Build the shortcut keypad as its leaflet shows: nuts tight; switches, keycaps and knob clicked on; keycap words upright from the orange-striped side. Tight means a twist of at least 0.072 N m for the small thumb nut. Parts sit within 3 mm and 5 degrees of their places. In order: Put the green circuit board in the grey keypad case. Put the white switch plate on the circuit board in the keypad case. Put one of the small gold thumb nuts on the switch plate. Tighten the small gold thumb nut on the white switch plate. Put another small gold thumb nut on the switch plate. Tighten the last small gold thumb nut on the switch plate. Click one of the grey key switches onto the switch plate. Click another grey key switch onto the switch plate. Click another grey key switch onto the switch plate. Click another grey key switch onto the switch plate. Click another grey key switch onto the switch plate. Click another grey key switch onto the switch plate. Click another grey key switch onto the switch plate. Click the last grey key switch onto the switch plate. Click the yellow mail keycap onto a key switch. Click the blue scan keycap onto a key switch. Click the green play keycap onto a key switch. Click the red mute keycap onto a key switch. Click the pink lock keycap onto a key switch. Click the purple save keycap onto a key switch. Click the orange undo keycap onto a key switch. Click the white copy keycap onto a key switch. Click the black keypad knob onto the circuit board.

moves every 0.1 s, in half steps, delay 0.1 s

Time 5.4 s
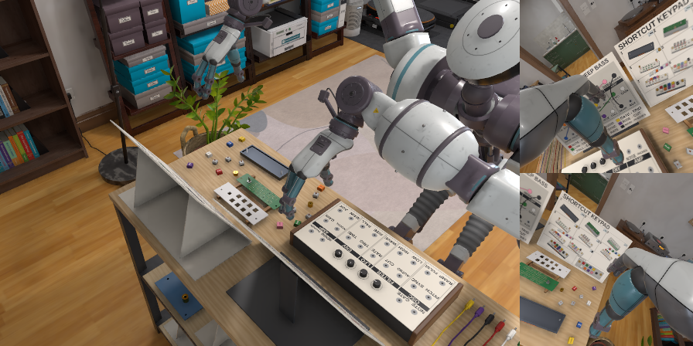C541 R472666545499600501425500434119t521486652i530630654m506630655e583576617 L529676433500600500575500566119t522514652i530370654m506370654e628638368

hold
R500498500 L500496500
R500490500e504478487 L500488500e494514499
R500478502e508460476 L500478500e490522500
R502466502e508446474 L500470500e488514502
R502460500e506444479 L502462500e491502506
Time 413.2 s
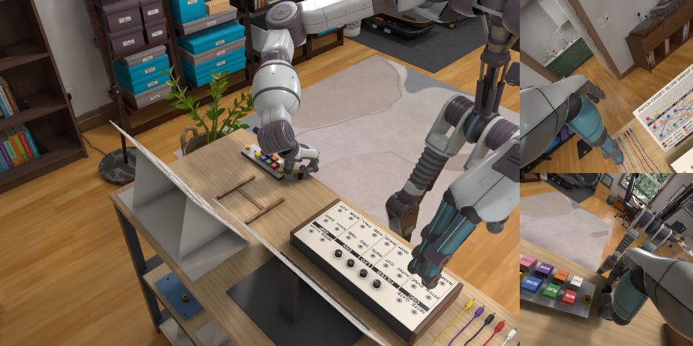C541 R532733513500600500584500555011t524536633i526580636m509554593e523641595 L569613344500600500585500552119t522514652i530370654m506370654e694604379

Rt500503500i501495500
Rt500503500i501495500
Rt500503500i501495500
Rt500499499i500498499
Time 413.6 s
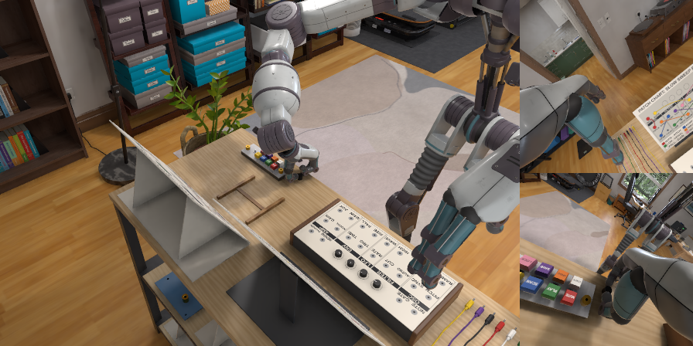C541 R532733513500600500584500555006t524539633i527575636m509554593e523641595 L569613344500600500585500552119t522514652i530370654m506370654e694604379

Rt500502498i500497497m500500497
Rt500505497i500495496m500499496
R500496500
R500488500t501507498i501494498m500500496
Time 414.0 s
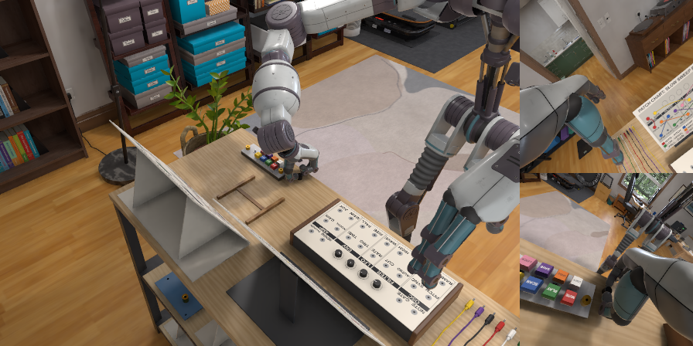C541 R532733513500600501584500555004t524539632i527573635m509553590e523641595 L569613344500600500585500552119t522514652i530370654m506370654e693604379

R498478502m500500496
R495472505t501505499m500500496e494480509
R493476507m500500496
R494488503m500500496
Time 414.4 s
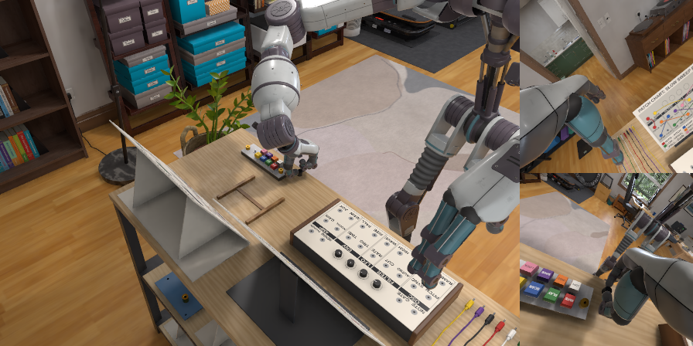C541 R532728514500600500584500555004t524539633i527573635m509554585e522638597 L569613344500600500585500552119t522514652i530370654m506370654e693604379

R498498500m500500496
hold
Rm500501497
R500488500
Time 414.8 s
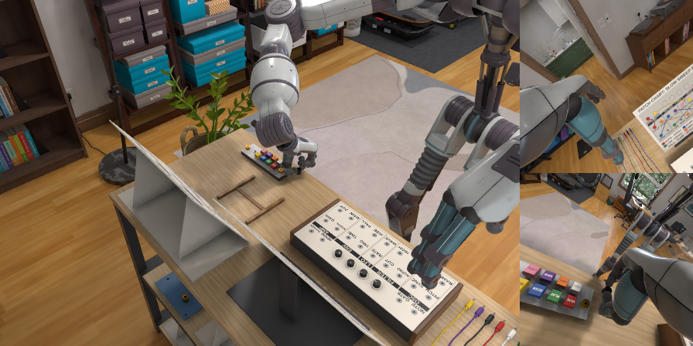C541 R531728514500600500584500555004t524539633i527573635m509554581e522638597 L569613344500600500585500552119t522514652i530370654m506370654e693604379

R498468502
R477452518500496500500m500501499
R443450547500494500500
R413462570500490498500e497462549
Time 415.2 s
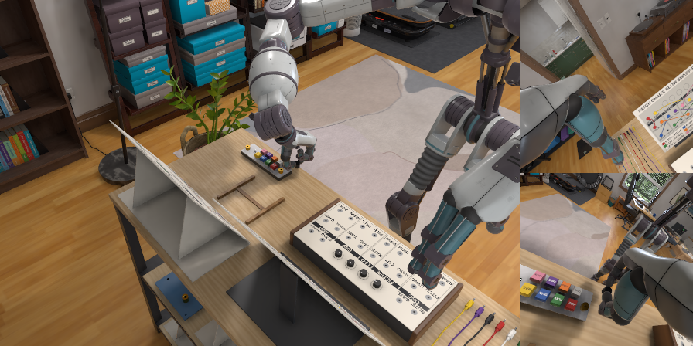C541 R526719518500600500582500557005t524539633i527573635m509555579e521634601 L569613343500600500585500552119t522514652i530370654m506370654e694604379

R397480581500488498500t500506498e499464549
R393496584500488500500e499474543
R397504581502488502500t500507498i501493497e503484538
R413510568502490502500t501507498e503490526
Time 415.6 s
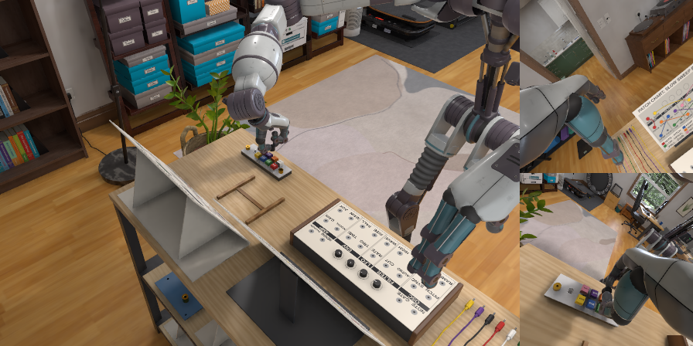C541 R506717535501600499578499563005t524540633i527573636m509555579e521628611 L569614344500600500585500552119t522514652i530370654m506370654e693604379

R437518548
R466530526
R488530510500498502500
R498520500500498502500
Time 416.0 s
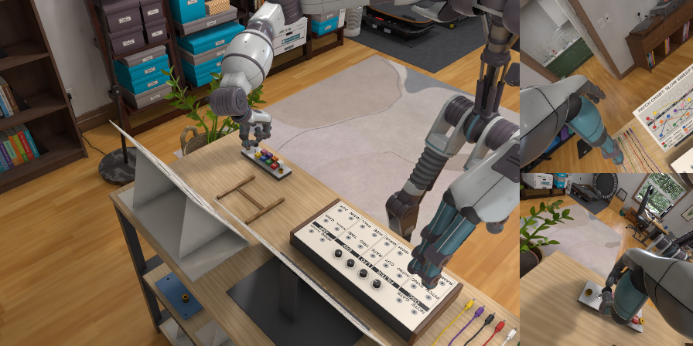C541 R497721541501600500576499565004t524540633i527573636m509555579e521629612 L569613344500600500585500552119t522514652i530370654m506370654e694604379

R500508500
R500502500
hold
hold
hold
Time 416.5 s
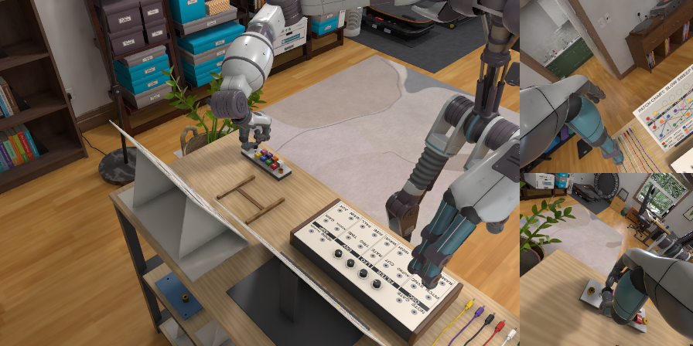C541 R497723541501600500576500565004t524540633i527573636m509555579e522630612 L569613344500600500585500552119t522514652i530370654m506370654e694604379

R500508500t501508497i502490496
R500516500500502500500t502513494i503486492m500500501
R502522500t502515493i503484491
R500520500t502515494i503485492m500501500
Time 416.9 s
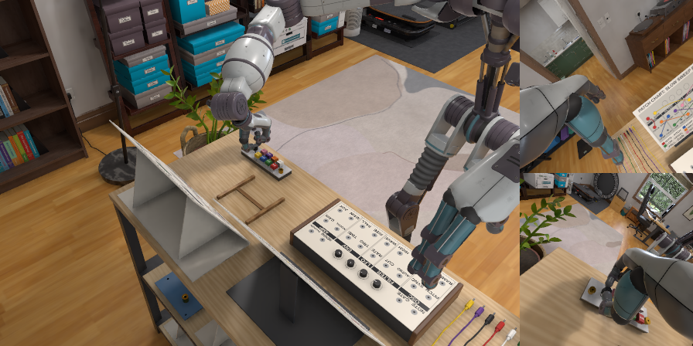C541 R497725541501600500576499565004t525540633i527573636m509555579e522631612 L569613344500600500585500552119t522514652i530370654m506370654e694604379

R500518500t501511496i502489494m500501499
R500518500t501508497i502491495
R500518500
R502522500t501509497i502489495
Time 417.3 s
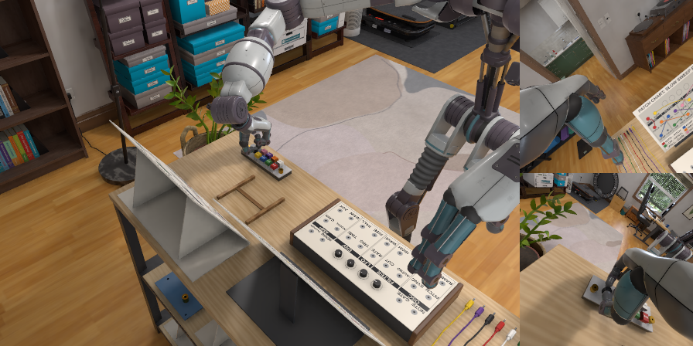C541 R497728541500600500576500565005t525540633i527573636m509556579e522632611 L569613344500600500585500552119t522514652i530370654m506370654e694604379

R500520500t501511496i502488494
Rt501513496i502487494
Rt501514495i502485493
Rt501516494i503484492
Ri503483492
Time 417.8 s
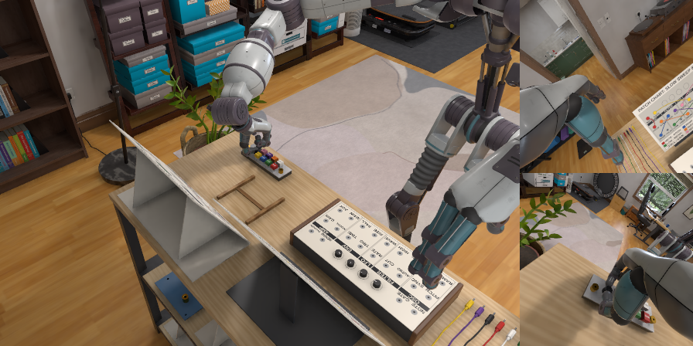C541 R497728541500600500576500565005t525540632i527573635m509556579e522633611 L569613344500600500585500552119t522514652i530370654m506370654e693604379

R498508500500502500500
R498504500
R498504500500502500500
R500504500
R500504500
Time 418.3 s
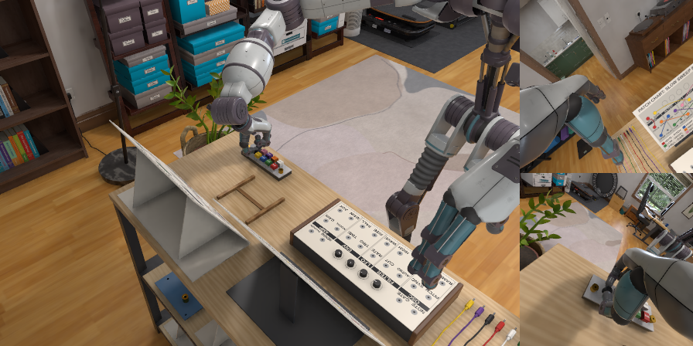C541 R497728541500600500577500564005t524540633i527573636m509556579e522633611 L569613344500600500585500552119t522514652i530370654m506370654e693604379

hold
Rt502513495i503487493
Rt501504499i501495498
Rt500499500i499500500
Ri499501500
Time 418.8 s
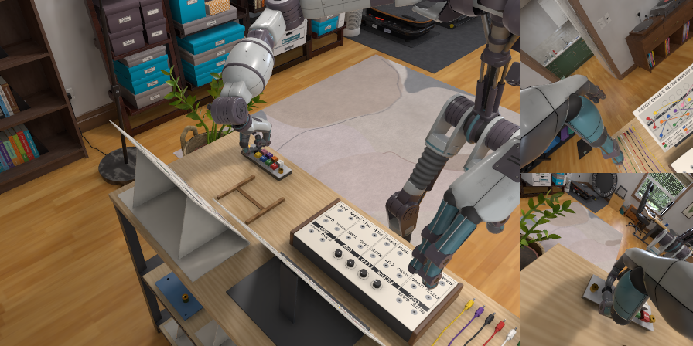C541 R497728541500600500577500564005t525539633i527573636m509556579e522633611 L569613344500600500585500552119t522514652i530370654m506370654e694604379

Rt500499500
Rt500499500i500501500
Rt500497500i500503499
Rt500495501i500505500
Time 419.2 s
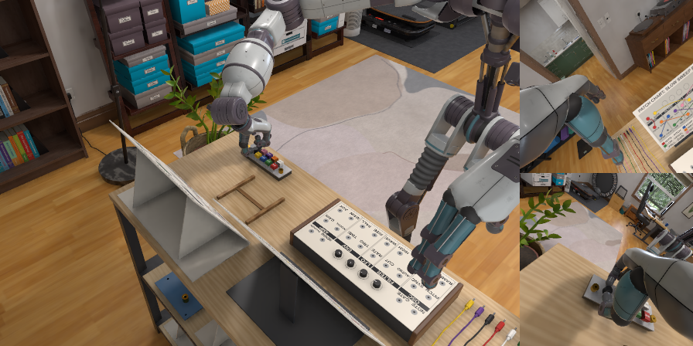C541 R497729541500600500577500564008t524537633i527575636m509556579e522633611 L569613344500600500585500552119t522514652i530370654m506370654e694604379

Ri499505500
Rt500499500i499504500m500499505
R500498500t500502500i500501500m500500507
R500486498t500503500m500500507e496488501
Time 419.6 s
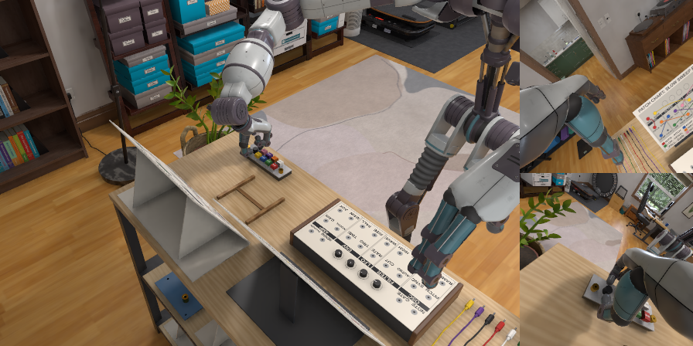C541 R497728541500600500577500564014t524534633i526580636m509556583e522633611 L569613344500600500585500552119t522514652i530370654m506370654e694604379

R501472496m500500507e496482503
R502468489500502500500m500499506e496484499
R506476487m500499506
R504490489m500499504
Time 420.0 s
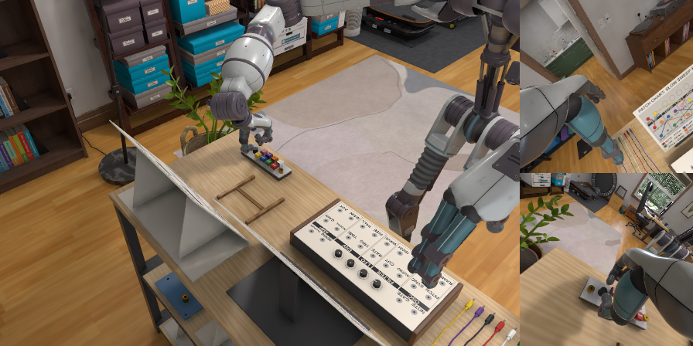C541 R498723540500600500578500563011t524536633i526580636m509555591e521630611 L569613344500600500585500552119t522514652i530370654m506370654e694604379

hold
hold
hold
hold
hold
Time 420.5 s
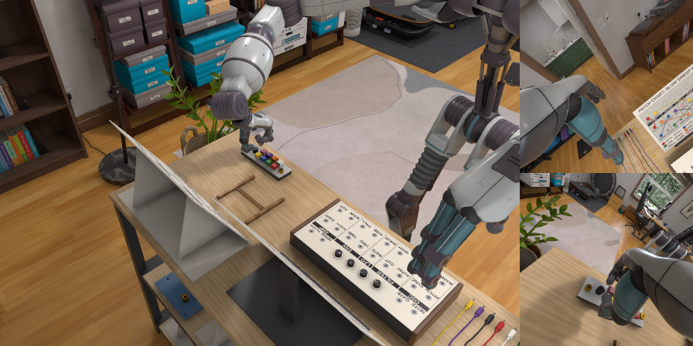C541 R498723539500600500578500563010t524537633i526580636m509554593e521630611 L569613344500600500585500552119t522514652i530370654m506370654e693604379

R506500509
R511502518
R515502526500502500500
R513504526
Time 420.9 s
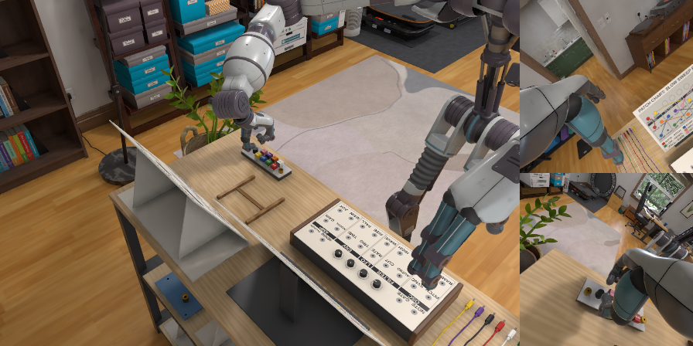C541 R500723542500600500578500563011t524537633i526580636m509554593e522630614 L569613344500600500585500552119t522514652i530370654m506370654e694604379

R509514519
R506524509
R503526504
R500522500
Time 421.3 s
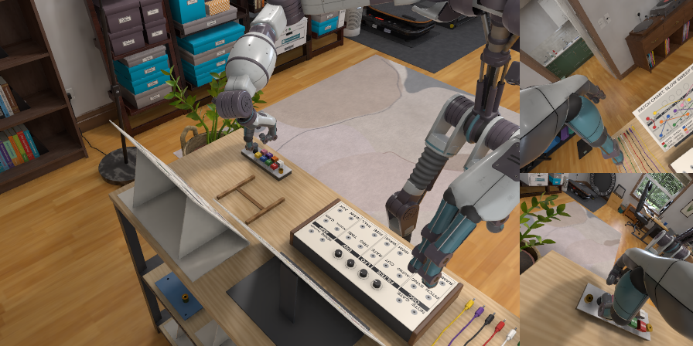C541 R501726545500600500578500562010t524537632i526580636m509554593e523631616 L569613344500600500585500552119t522514652i530370654m506370654e694604379

R500524500
R502528502
hold
R503526504t500498505
